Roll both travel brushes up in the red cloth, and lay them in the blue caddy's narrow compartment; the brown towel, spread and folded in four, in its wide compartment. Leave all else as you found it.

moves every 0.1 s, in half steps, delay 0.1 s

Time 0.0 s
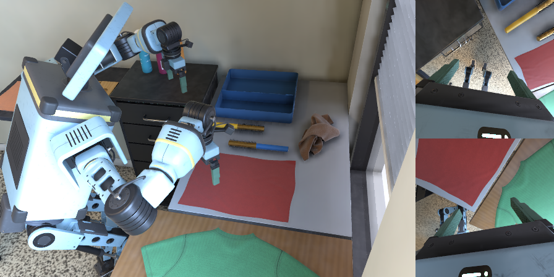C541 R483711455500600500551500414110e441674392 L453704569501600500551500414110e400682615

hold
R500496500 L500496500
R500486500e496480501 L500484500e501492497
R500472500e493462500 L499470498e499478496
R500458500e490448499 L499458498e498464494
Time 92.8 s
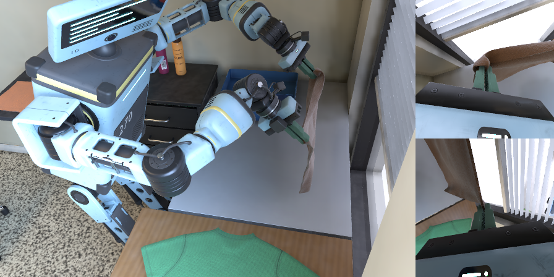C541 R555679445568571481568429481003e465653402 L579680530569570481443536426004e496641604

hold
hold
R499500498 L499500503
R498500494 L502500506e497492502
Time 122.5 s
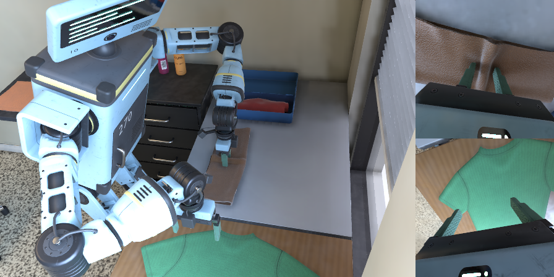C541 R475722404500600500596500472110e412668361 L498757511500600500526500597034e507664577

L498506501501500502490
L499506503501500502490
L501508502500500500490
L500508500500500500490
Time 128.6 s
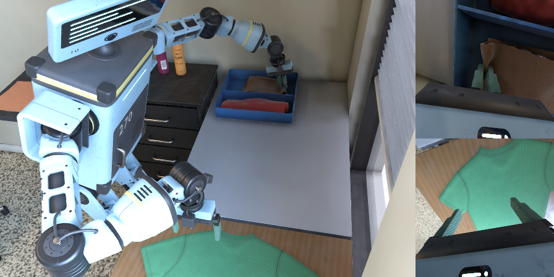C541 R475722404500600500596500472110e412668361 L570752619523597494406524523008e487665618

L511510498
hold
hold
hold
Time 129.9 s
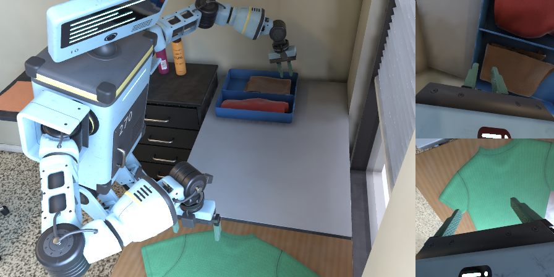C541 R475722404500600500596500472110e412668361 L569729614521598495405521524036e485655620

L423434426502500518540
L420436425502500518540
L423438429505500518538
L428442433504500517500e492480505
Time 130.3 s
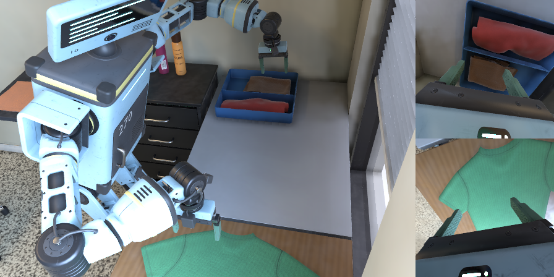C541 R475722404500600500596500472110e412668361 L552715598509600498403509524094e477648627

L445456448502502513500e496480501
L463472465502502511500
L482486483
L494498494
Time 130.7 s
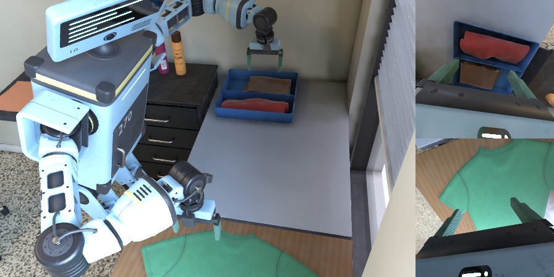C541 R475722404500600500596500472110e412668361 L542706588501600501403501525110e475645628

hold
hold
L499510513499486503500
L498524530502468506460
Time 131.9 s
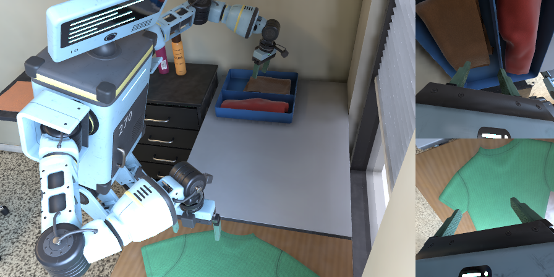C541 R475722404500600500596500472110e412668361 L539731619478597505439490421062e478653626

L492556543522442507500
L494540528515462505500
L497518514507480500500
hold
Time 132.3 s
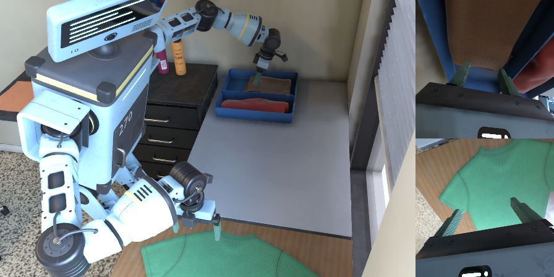C541 R475722404500600500596500472110e412668361 L538743627470595508475500403062e483658622

hold
hold
L498510501
L494520502
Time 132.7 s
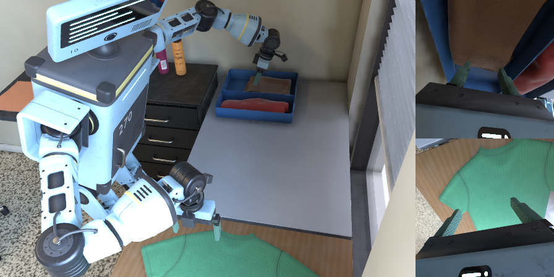C541 R475722404500600500596500472110e412668361 L538743627471595508476500403062e483659622

L489534502
L488540503
L491536504
L494524502
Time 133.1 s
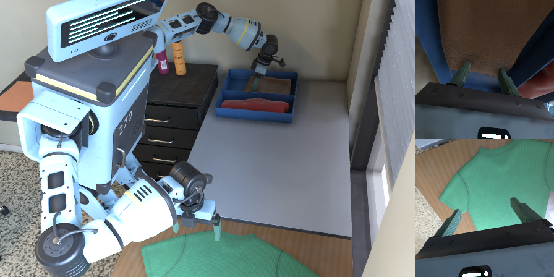C541 R475722404500600500596500472110e412668361 L535750628470595508476500403062e483661622

L496512501
hold
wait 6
L497504502
L488502503
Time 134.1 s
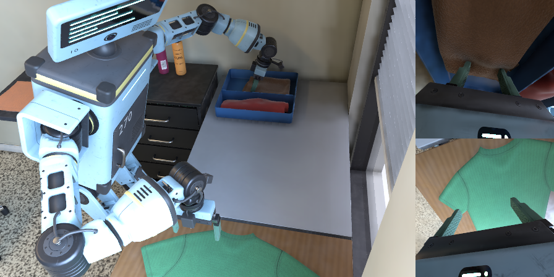C541 R475722404500600500596500472110e412668361 L535753628471595508476500403062e483663622

L478500507
L469500508
L463498510
L461496509
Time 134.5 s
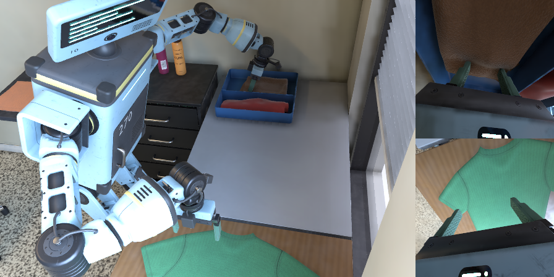C541 R475722404500600500596500472110e412668361 L532753629471595508476500403062e479662625

L461496509
L463496510499500503500
L469496508
L479496504
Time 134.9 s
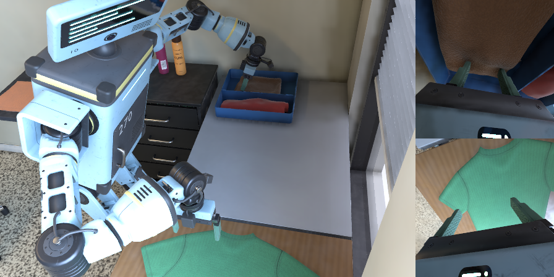C541 R475722404500600500596500472110e412668361 L522752631470595508476500403062e472660631

L488498503500500500500
hold
hold
hold
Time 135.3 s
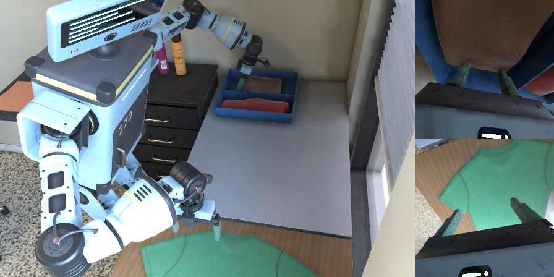C541 R475722404500600500596500472110e412668361 L519751632470595508476500403062e469660633

L508488497499500496500
L518476495498500489500
L539468491495500482500
L561470487493500474500
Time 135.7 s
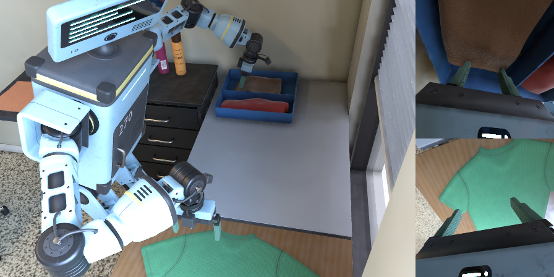C541 R475722404500600500596500472110e412668361 L521749631474596507476500403062e467659634

L581480481492500469500
L593494478492500469500
L596508478492500469500
L590520480492500469500
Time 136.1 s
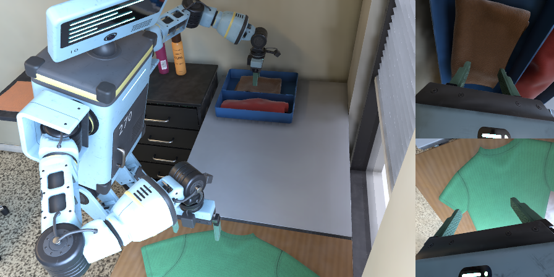C541 R475722404500600500596500472110e412668361 L540744627497600501476500403062e470659632

L570532486494500476500e534510475
L549538492496500483500
L528530496499500491500
L511522498499500496500
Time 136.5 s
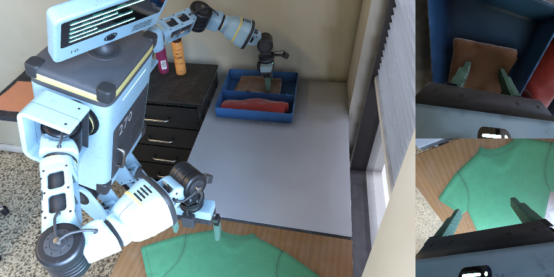C541 R475722404500600500596500472110e412668361 L554751624512599497476500403062e477661627

hold
L500504500
hold
hold
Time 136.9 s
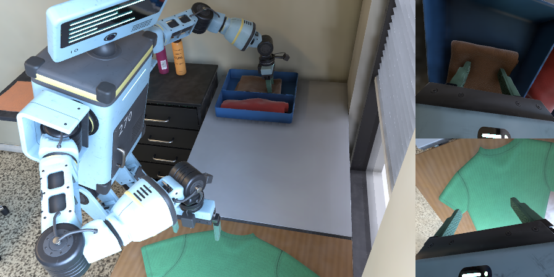C541 R475722404500600500596500472110e412668361 L554753624514599496476500403062e478663626

hold
L500502500
L500504500
L500506500
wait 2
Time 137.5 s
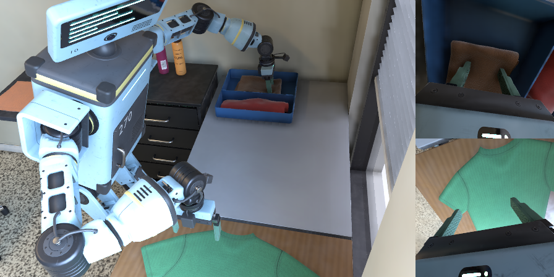C541 R475722404500600500596500472110e412668361 L554753624514599496476500403062e478663626

L502504499
L506504498
L512504497
L521504496
L524504494
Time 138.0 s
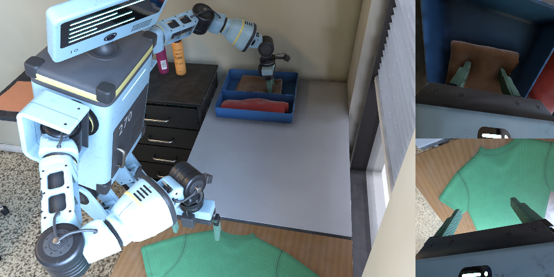C541 R474722404500600500596500472110e412668361 L555754624514599496476500403062e480663625

L526502493
L529502493
L531502492
L531502492
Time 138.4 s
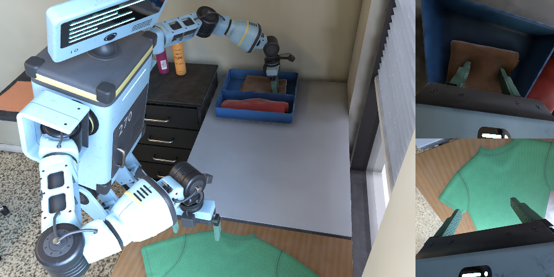C541 R474722404500600500596500472110e412668361 L561754622513599496476500403062e484665620

L527504494
L524502494
L518502495
L512504497
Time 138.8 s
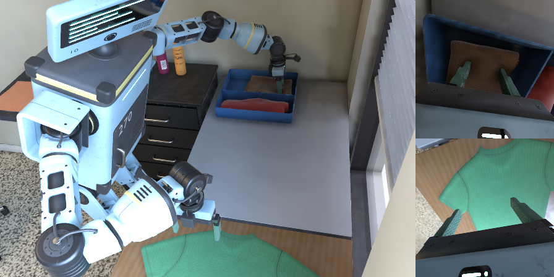C541 R475722404500600500596500472110e412668361 L567753621513599496476500403062e489668614

L507504500
L504502499
hold
hold
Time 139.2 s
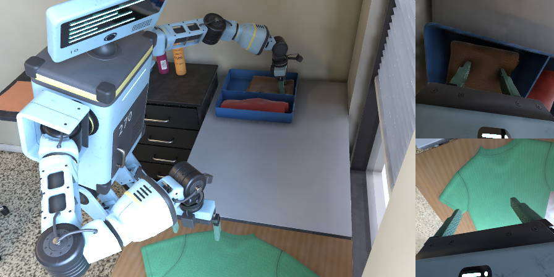C541 R475722404500600500596500472110e412668361 L568753620513599496476500403062e490669612

L498504501
L491504501
L482506505
L472506509
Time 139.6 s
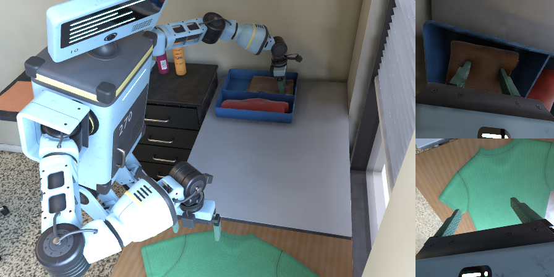C541 R475722404500600500596500472110e412668361 L567754620514599496476500403062e490669613

L464506511
L458508513
L455510512
L455510512
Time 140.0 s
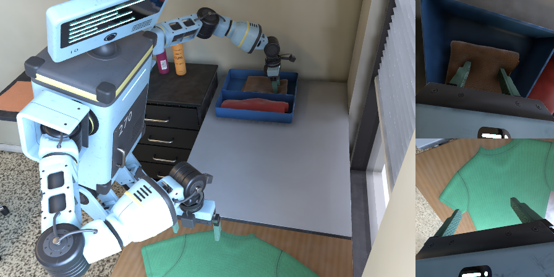C541 R475722404500600500596500472110e412668361 L560754622514599496476500403062e484666620

L455510512
L455512512
L462512511
L468512509
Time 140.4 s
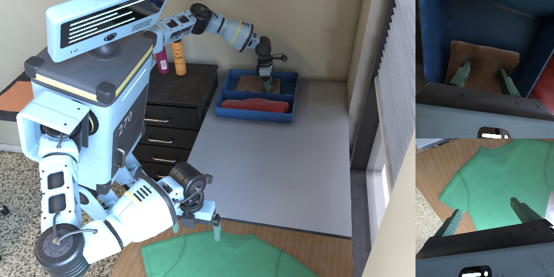C541 R474722403500600500596500472110e412668361 L552754624515599496476500403062e476664627

L477512508
hold
hold
hold
L492500503
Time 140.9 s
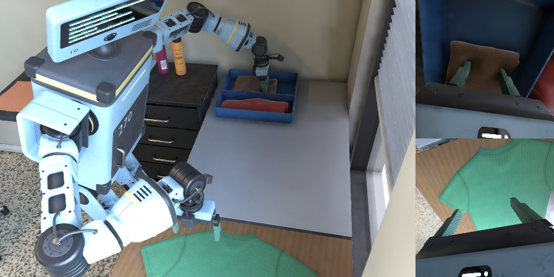C541 R474722403500600500596500472110e412668361 L549754625515599496476500403062e473663630

L495488503502504503500
L501476502506520506500
L508468497511536510490
L513474494514558515490
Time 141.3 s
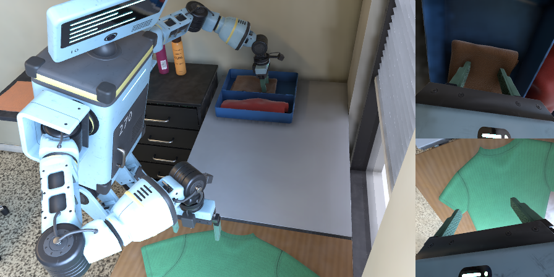C541 R475722404500600500596500472110e412668361 L549752625513599497473501404062e473662630

L517484496518576520473
L518492495517584522500e551500457
L518494495515586526500
L518494495511588528500
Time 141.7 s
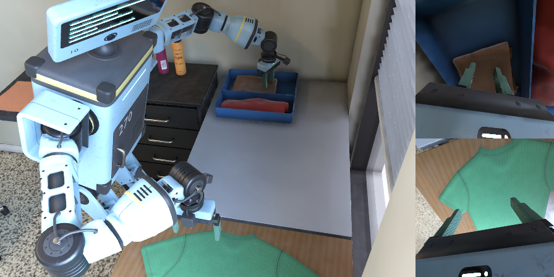C541 R475722404500600500596500472110e412668361 L552747624500600506425504433035e481662624

L518496495508588531500
L517496496505582533500
L516496495502574532500
L512496497499556524500
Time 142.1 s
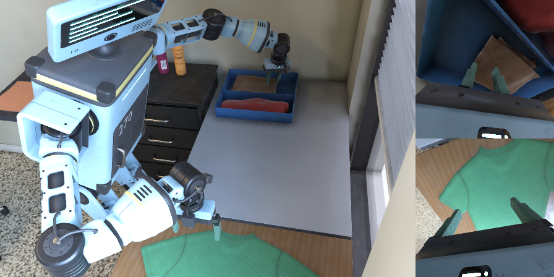C541 R475722404500600500596500472110e412668361 L555746623487598516402489484034e492665611

L508498497500536514500
L503500501500518507500
hold
hold
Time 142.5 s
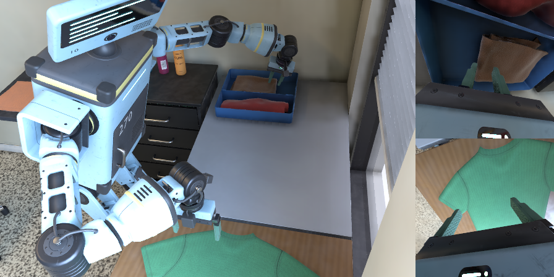C541 R475722404500600500596500472110e412668361 L558745623478595523406473521034e497668603

hold
L499510503
L498520504500500500506
L496534505
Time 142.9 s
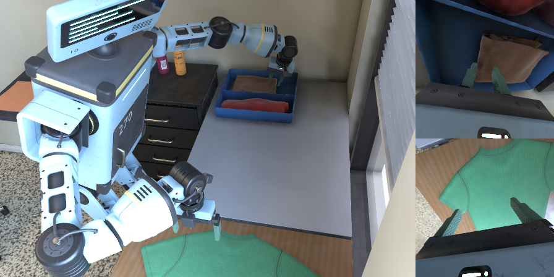C541 R475722404500600500596500472110e412668361 L557747623478595523406473521036e497669603

L496538505
L495532503
L495520503
L498510501
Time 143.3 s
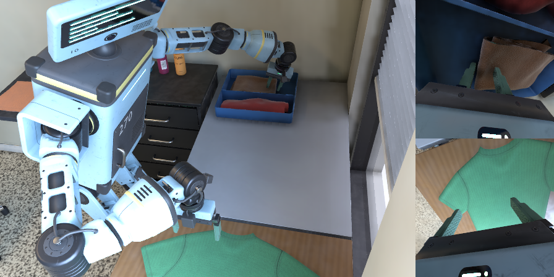C541 R475722404500600500596500472110e412668361 L556754624478595523406473521040e497674600

L500504500
hold
L500502500500500500460
hold
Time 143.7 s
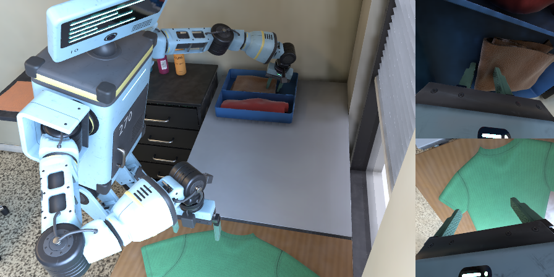C541 R475722404500600500596500472110e412668361 L556755624478595523406473521039e497675599

L500500500
hold
hold
hold
hold
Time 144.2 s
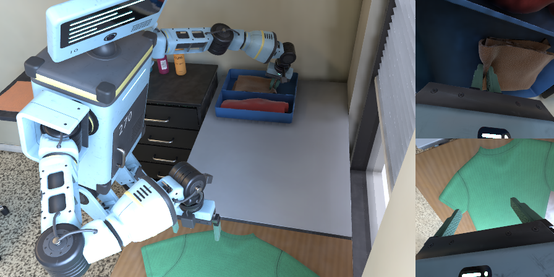C541 R475722404500600500596500472110e412668361 L556754624478595523406473521010e497674600

hold
L498488501499500498500e496478519
L494470502498500497500
L488442503494500494500
L481420503491500494500
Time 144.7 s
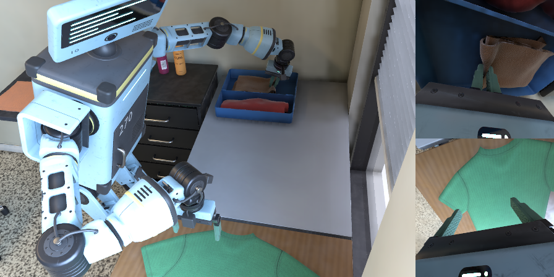C541 R475722404500600500596500472110e412668361 L556750624480595522406475521009e496670604

L473408506490500492500
L464408507489500490500
L459408507489500490500
L456408509490500492500e429466560
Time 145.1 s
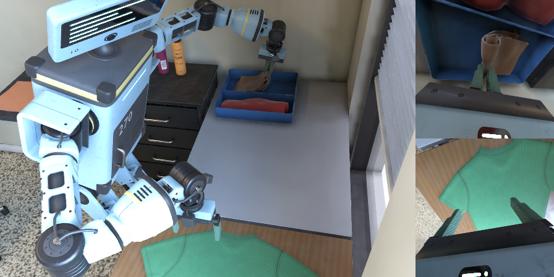C541 R475722404500600500596500472110e412668361 L549730626487598515404484523009e484658622

L452412510488500493500
L446416509487500492500
L437424513489500490500
L430430514490500492500
